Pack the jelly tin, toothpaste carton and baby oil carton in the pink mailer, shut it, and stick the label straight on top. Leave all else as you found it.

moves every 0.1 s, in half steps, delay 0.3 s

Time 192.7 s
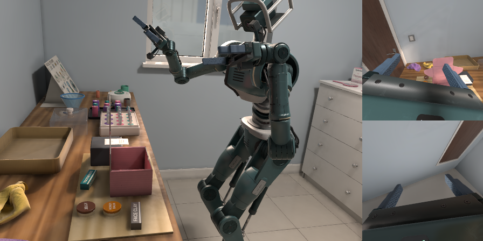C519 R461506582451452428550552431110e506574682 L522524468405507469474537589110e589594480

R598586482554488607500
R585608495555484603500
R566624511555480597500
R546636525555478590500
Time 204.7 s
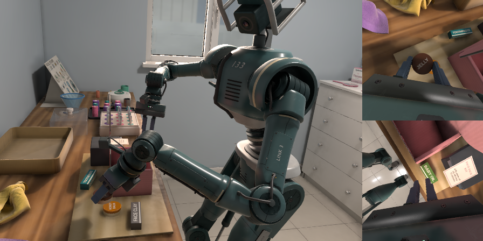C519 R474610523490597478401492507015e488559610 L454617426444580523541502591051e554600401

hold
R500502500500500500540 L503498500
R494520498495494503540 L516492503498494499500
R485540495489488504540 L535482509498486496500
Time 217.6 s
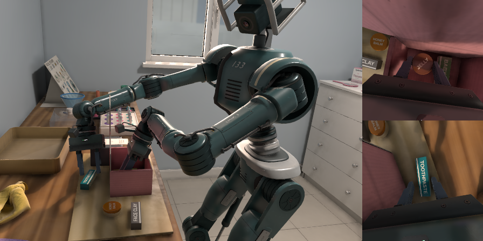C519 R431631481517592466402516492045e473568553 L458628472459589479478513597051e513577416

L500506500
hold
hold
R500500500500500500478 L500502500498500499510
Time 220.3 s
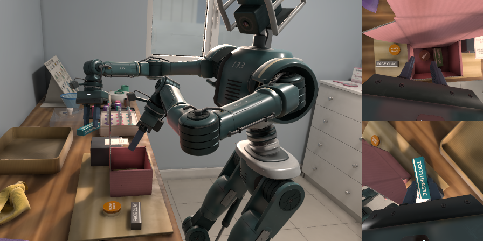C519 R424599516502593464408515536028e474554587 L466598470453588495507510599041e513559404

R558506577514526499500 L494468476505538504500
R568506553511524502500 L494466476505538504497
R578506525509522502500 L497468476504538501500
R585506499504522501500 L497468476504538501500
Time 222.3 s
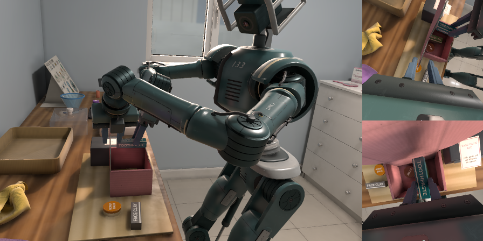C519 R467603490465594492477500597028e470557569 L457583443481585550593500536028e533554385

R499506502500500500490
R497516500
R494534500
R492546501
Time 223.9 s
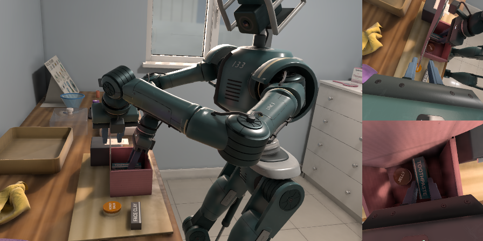C519 R463626490465593492478500597033e473568568 L457583443481585549593500536028e533554385

hold
R502490501
R503478503
R506460502
R511444502e490468499
R527430502
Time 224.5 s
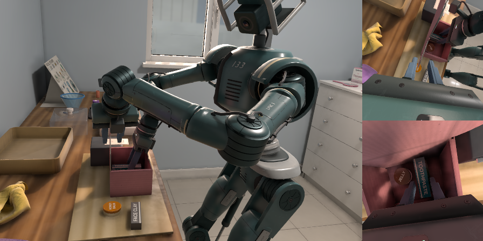C519 R463625490465593492478500597038e473568568 L457583443481585549593500536028e533554385

R542426507500500500490
R535432514499490502500
R513440525497480503500
R487448536497470503500
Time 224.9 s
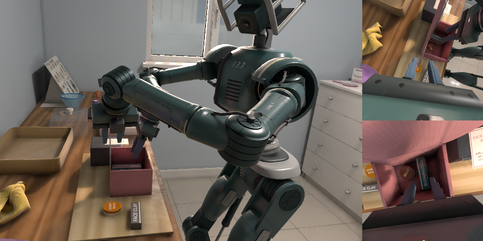C519 R467613491465593492477500597038e472562569 L457583443481585549593500536028e533554385

R469454542497464503500
R459456544496460505500
R458458543495460503500
R458458543495460503500
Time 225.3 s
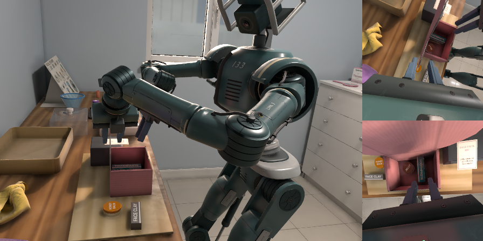C519 R469600497465592484462501593028e471556576 L457583443481585549593500536028e533554385

R456458539496460505500
R456460536496460505500
R454462532496460505500
R455466527496460505500
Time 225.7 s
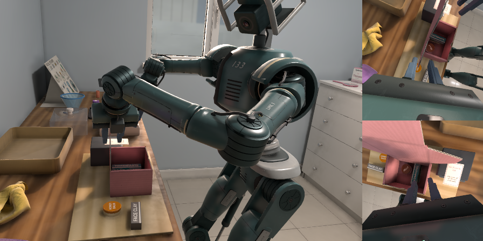C519 R460592505469591472437503578028e476551593 L457583443481585549593500536028e533554385

R459472523496460505500
R467480517496460505500
R472488511495460503500
R478496507495460503500
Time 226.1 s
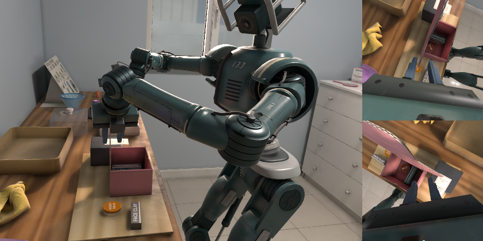C519 R451584512476589461418503557028e482548604 L457583443481585549593500536028e533554385

R482502506496460505500
R485504503497460503500
R487506500497460503500
R487506500495460503500
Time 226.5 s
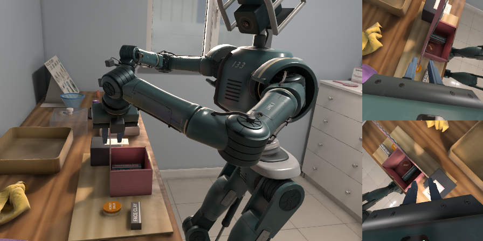C519 R446581514487587452405503531028e484549606 L457583443481585549593500536028e533554385

R489506501495464503500
R492504503497472503500
R494502500499482502500
R497500500
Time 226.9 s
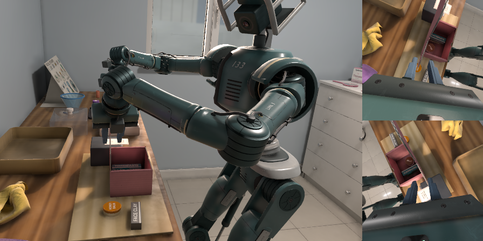C519 R443583514499585448400501503028e483551605 L457583443481585549593500536028e533554385

R500500500500498500500
hold
hold
R498512496500500500496e498496499 L500504503500500500496
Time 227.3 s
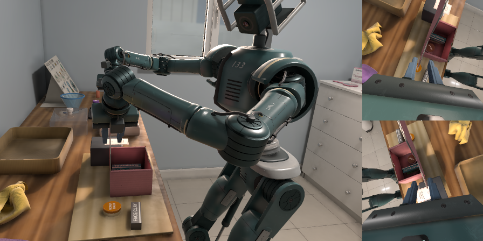C519 R442583514505585447400500492028e482552603 L457583443481585549593500536028e533554385

R498524490500498500500 L498512506
R499532486500498500496 L495522512500500500496
R500532482 L493530518
R502530483500500500496 L493534520500500500496
R502526486 L494532519
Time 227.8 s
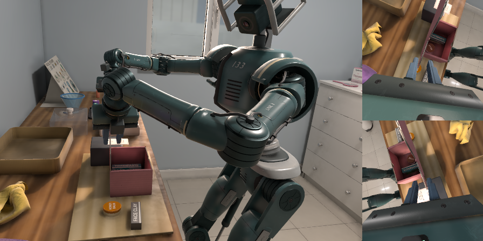C519 R442586513505585447400500491021e482552603 L457585444481585549593500536020e533555385

R501518490500500500496 L495524515500498500496
R501510493 L495516509
R501504496500500500497 L497506503500500500497
hold
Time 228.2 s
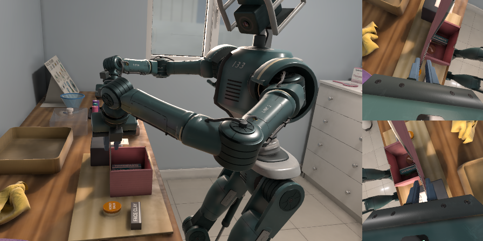C519 R442592510505585447400500491013e481554600 L455591448481585549593500536012e531557386

R500500500500500500497 L500500500500500500497
R500500500500502500500
R500500500500506500497 L502500501500494500500
R504500501500510500500 L505500504500488500500
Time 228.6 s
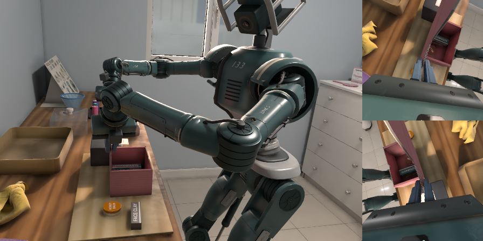C519 R442593509505585447400500490006e480555600 L455593449481585549593500536005e531558387

R508500499500520500500 L510500506500480500500
R514500499500530500506 L515500507500472500497
R515500497500536500500 L516500509500466500500
R518500497500536500500 L516500512500462500500
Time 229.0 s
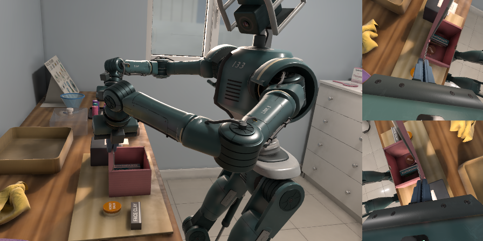C519 R442593509503585447400500496002e481555601 L455593449478585548591500542003e531558387

R517500496500538500500 L515500513501462498506
R518500494500538500500 L514500512501462498500
R517500493500538500500 L512500513500462500500
R515500492500538500500 L511500515500462500500e497492500
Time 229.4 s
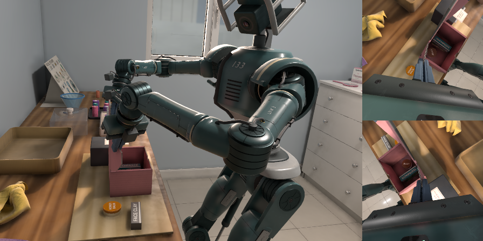C519 R445593509489585448402500521003e483554605 L458593450466585541578501563002e536558384

R516502490501536498500 L510502516501464498500
R518502489500536497500 L510502516503464500500
R519504487498536499500 L510504519500464500500
R519504487498536499500 L510504522500464500500
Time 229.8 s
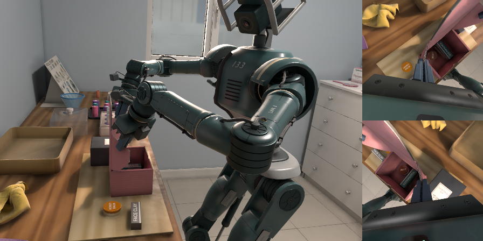C519 R449593508474585453412499548003e484554605 L461593452456585530557501582003e537557383

R519504484498536499500 L510506522503464500500
R520506483498536499500 L510508525503464500500
R523508480497534500500e479506460 L510508525502466501500
R522510477496534502500 L511510528502466501500
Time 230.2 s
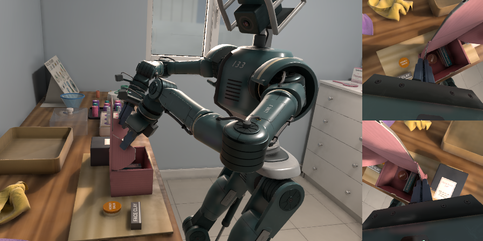C519 R451593507462584462428499570003e482554602 L463593455449584517533501595003e534558385

R524512476497532503506 L511512530503466503500
R525516477497530503500 L512516532503468505506
R529524485493526508506 L519526527501476511500
R535534493491518513500 L527534521501482517506e493526515
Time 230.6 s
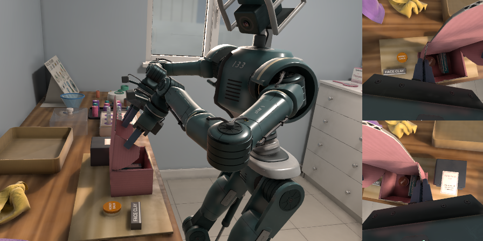C519 R455594504450582473451499587004e478556595 L465594459444583502505501600004e528560390

R530536502493512515506 L528536511503488515500e503526508
R523532507495510512500 L523530504501490511500
R513520503496506507506 L513520500500496506500
R506510500499500502506 L504510501499498502506
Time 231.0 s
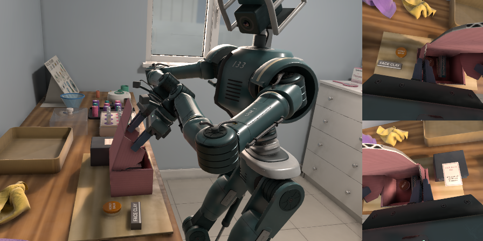C519 R461598503438576480469499595006e475561587 L469598462436576490485501599005e523565396

R503504497500498497506 L500504500500500500500
R500504497500498497500
L500504500501502498506
hold
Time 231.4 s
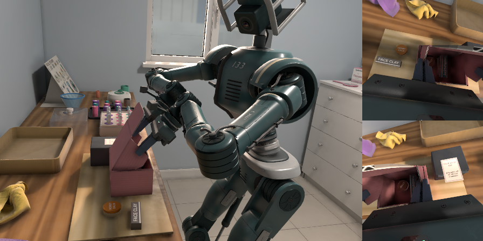C519 R463601505434573481473500596003e476565586 L472601463433573487481500598003e523568396

hold
R500502497501498498527
hold
R500502497
hold
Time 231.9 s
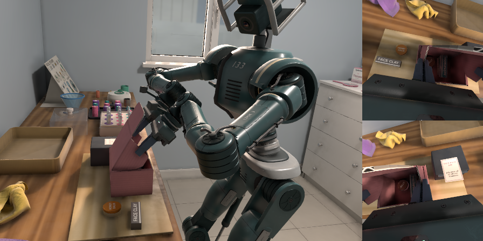C519 R463601505434573481473500596003e476565586 L472601463432573488481500598003e523568396

hold
hold
hold
hold
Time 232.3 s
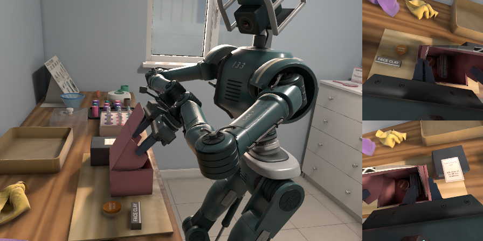C519 R463601504435573481472500596030e476565586 L472601463432573488482500598003e523568396

R509492502
R523476507
R531462511499498502540
R531460511497494503540
R515468510495486506540e505476534
R493482508491476508540
